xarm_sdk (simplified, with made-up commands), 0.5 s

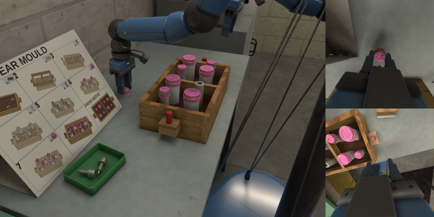R 323 -63 225, 11 7 -99, 28 -96 -4, 47. L 530 287 39, 0 0 -100, 26 -97 0, 34. Base. Camera -207 852 555, 57 -60 -55, -73 -69 0
right.set_servo_cartesian([322.9, -63.2, 224.7, -177.9, -6.9, 16.0])
right.set_gripper_position(424)
left.set_servo_cartesian([529.6, 286.5, 39.3, -179.9, 0.2, 14.9])
left.set_gripper_position(310)
base.move(0.0, 0.0, 0.0)

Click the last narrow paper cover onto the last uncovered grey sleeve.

right.set_servo_cartesian([322.5, -63.5, 224.6, -177.9, -6.9, 16.0])
left.set_servo_cartesian([486.2, 258.8, 125.0, -179.9, 0.2, 14.8])
left.set_gripper_position(306)
base.move(-0.1, 0.0, 0.0)
